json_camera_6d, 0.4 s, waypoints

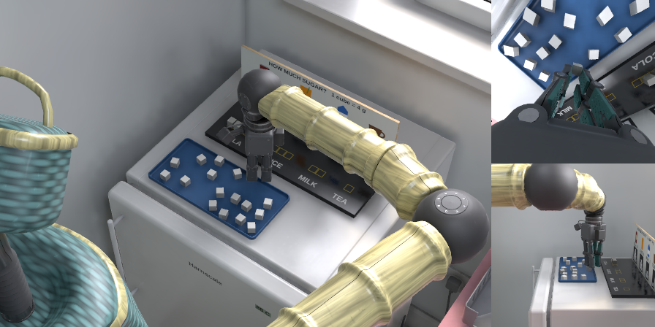R 30 13 1738, 1 65 76, 5 -76 65, 16. Base. Camera 2236, 0 -65 -76
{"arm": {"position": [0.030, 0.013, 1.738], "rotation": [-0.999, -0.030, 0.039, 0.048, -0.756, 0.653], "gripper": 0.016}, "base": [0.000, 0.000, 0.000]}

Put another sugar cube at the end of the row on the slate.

{"arm": {"position": [0.030, -0.054, 1.782], "rotation": [-0.916, -0.298, 0.269, 0.402, -0.695, 0.596], "gripper": 0.014}, "base": [0.000, 0.000, 0.000]}
